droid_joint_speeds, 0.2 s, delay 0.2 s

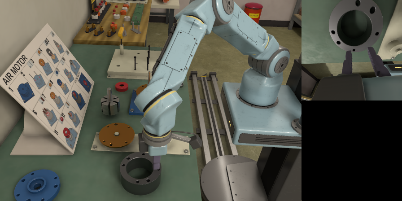R joints -33 51 33 75 -48 73 37, 455 473 52, 0 0 -100, 19 -98 0, 36. Torso joints 483. Base. Camera 447 932 574, 4 -81 -58, -100 -7 2

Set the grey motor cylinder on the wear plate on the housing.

[0.13, 0.01, -0.01, -0.03, 0.00, 0.01, -0.18, 0.50, 0.000, 0.000, 0.000, 0.00]
